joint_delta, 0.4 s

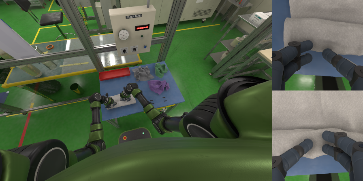R joints -21 5 86 38 -77 107, 463 0 859, 0 0 -100, 0 -100 0, 13, tips 0 -16 146, 12 15 147, -12 14 146. L joints 0 -4 96 40 -91 91, 434 149 861, 0 0 -100, 0 -100 0, 14, tips 0 16 145, 12 -16 147, -12 -15 146. Torso joints 747. Base. Camera 95 -14 1734, 45 -11 -88, -23 -97 0

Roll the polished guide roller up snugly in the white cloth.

R501499496501503496503t500499500i500500500m500507503 L501500496500503497500t500500500i500501499m500500500
